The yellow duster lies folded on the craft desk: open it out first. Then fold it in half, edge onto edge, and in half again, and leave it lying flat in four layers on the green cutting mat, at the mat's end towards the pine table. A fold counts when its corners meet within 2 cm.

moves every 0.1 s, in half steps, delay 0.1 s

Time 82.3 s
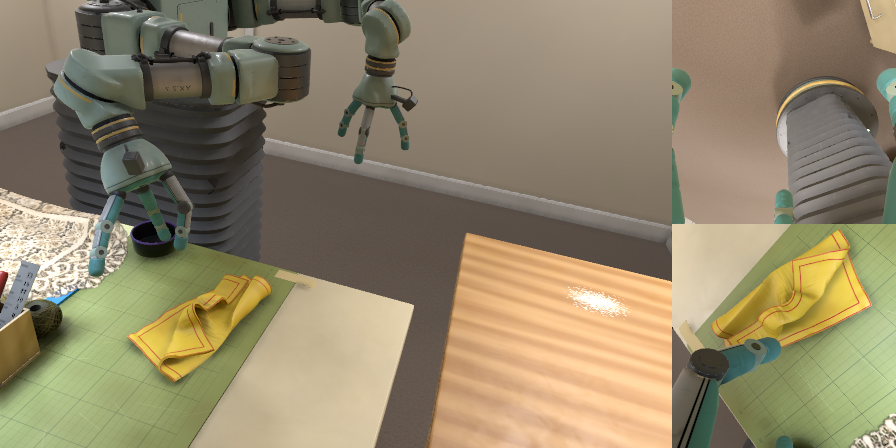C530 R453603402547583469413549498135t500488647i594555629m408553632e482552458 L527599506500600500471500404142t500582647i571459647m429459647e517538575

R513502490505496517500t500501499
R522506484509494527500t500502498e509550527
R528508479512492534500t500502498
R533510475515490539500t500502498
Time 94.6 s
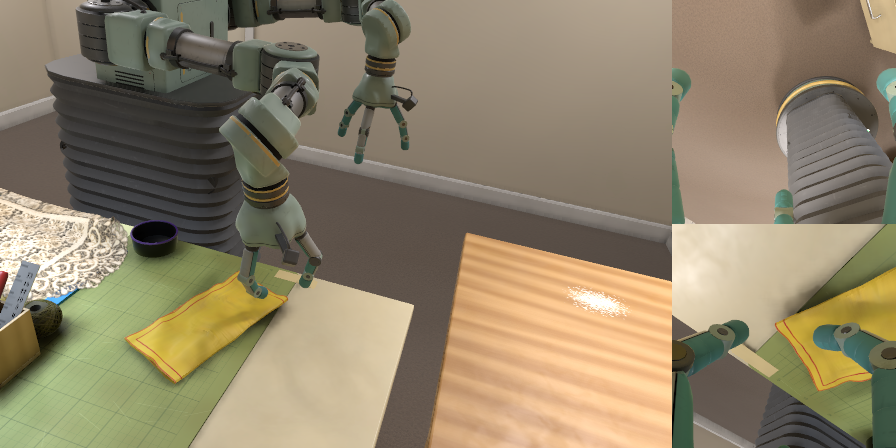C530 R491615404512598516401510513105t500462649i529517647m405555630e485555465 L527599506500600500471500404142t500582647i571459647m429459647e517538575

R492496501500498500500
R480496500496494502500
R460496497493486503500
R438496496486478508500
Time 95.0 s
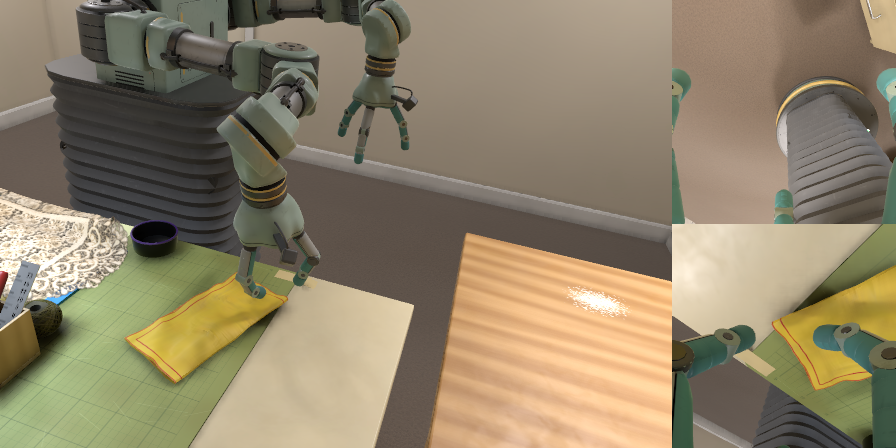C530 R489615404512598516401510512102t500467646i529517647m405555630e485555465 L527599506500600500471500404142t500582647i571459647m429459647e517538575

R418498496482472510500e502550514
R404498495479466511500
R402502494479466511500
R408510493481470510500
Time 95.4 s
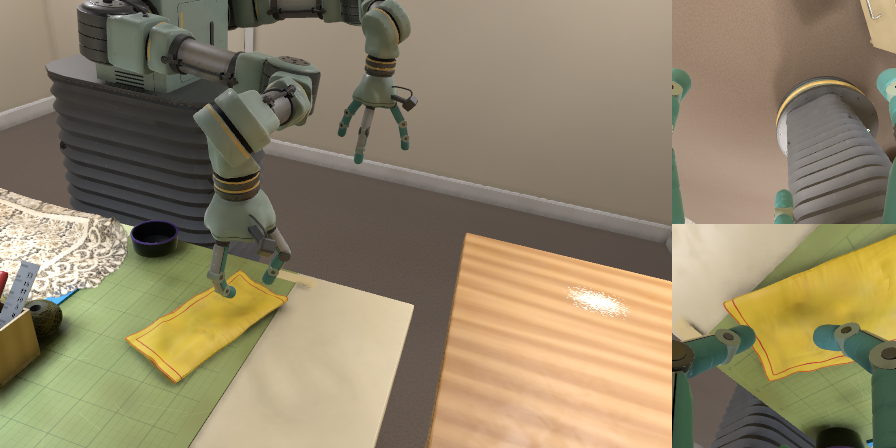C530 R477615403505600508400505495102t500467646i529517647m405555630e486561467 L527599506500600500471500404142t500582647i571459647m429459647e517538575

R424522495486478508500
R445538497
R467546499
R483548501
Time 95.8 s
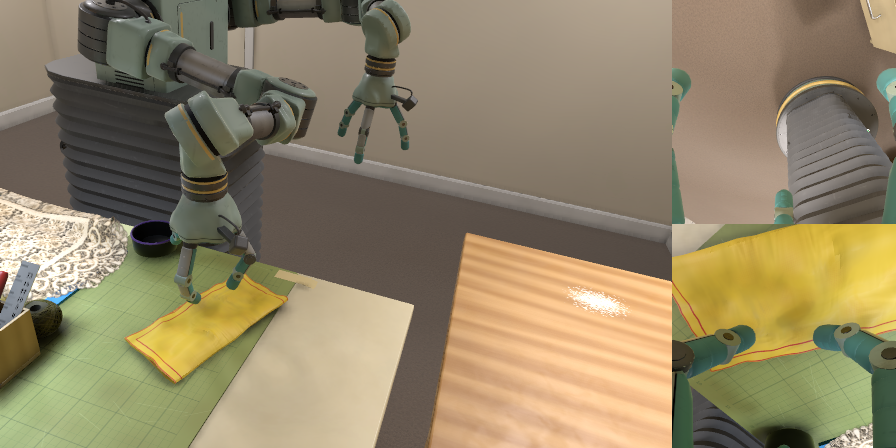C530 R465619402500600501401501483102t500467646i529517647m405555630e484570468 L527598506500600500471500404142t500582647i571459647m429459647e517538575

R494536500
R499520503
hold
hold
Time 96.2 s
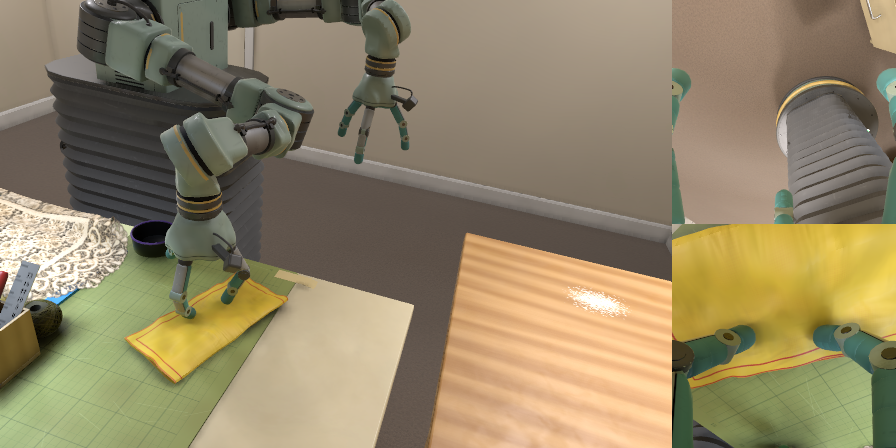C530 R464625401500600500401500483102t500467646i529517646m405555630e483575468 L527599506500600500471500404142t500582647i571459647m429459647e517538575

hold
R490498502
R482498503
R472500505
R467500505
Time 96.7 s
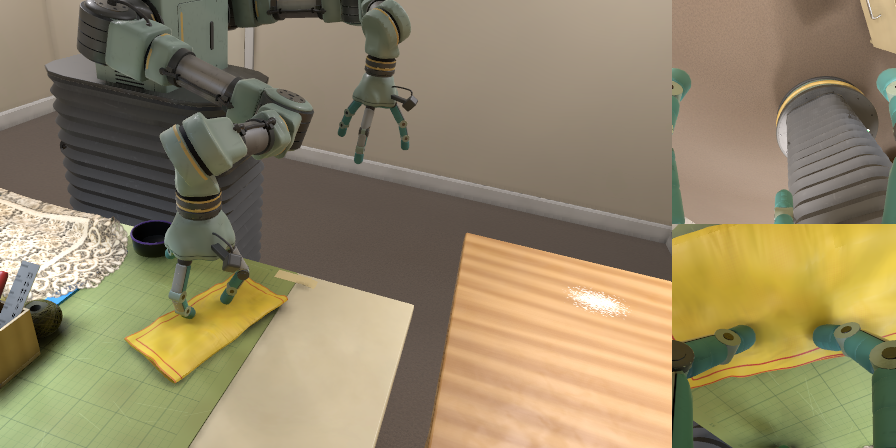C530 R463625401500600500401500483102t500467646i529516646m405555630e483576468 L527599506500600500471500404142t500582647i571459647m429459647e517538575

R467500505
R471498504e494512492
R480498504
hold
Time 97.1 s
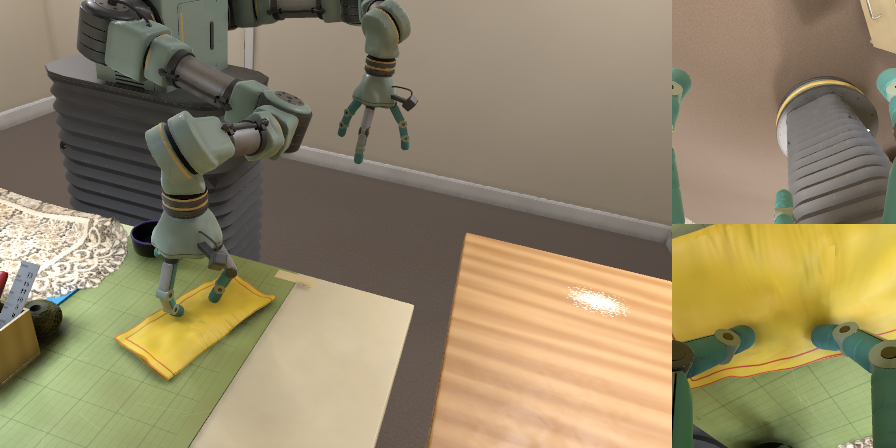C530 R458625402500600500401500483101t500466646i529515646m405555630e483577466 L527599506500600500471500404142t500582647i571459647m429459647e517538575

hold
hold
hold
R496486502
R496470500
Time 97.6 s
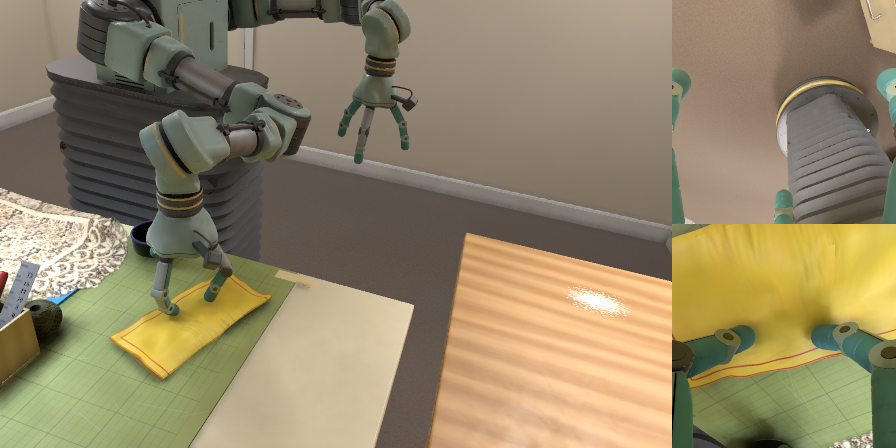C530 R457625402500600500401500483101t500466646i529516646m405555630e482578466 L527598506500600500471500404142t500582647i571459647m429459647e517538575

R494452492
R491442478
R482452453
R483470455
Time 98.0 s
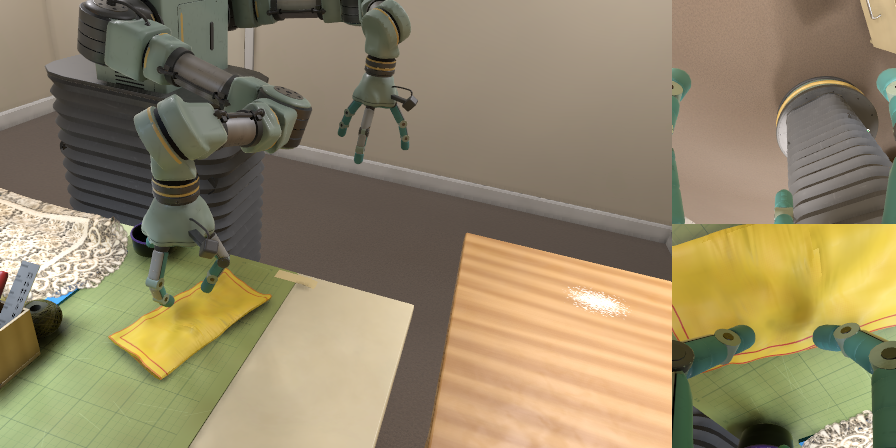C530 R456619400500600500401500483102t500466646i529517647m405555630e482573464 L527598506500600500471500404142t500582647i571459647m429459647e517538575

R487486469
hold
hold
hold
